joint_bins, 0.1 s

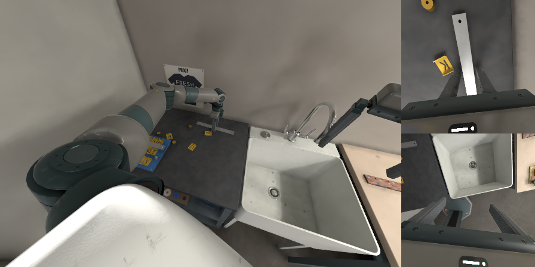R joints 115 36 -93 115 -67 92 -101, 504 -139 416, 0 0 -100, 0 -100 0, 128. L joints 71 41 -91 63 -97 72 130, 707 396 13, 0 0 -100, 96 28 0, 44. Torso joints 862. Base. Head 39 48. Camera 118 50 705, 52 42 -75, 63 -78 0

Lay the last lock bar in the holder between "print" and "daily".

128 128 128 128 128 128 128 255 128 128 128 128 128 128 128 40 128 128 128 128 128 128
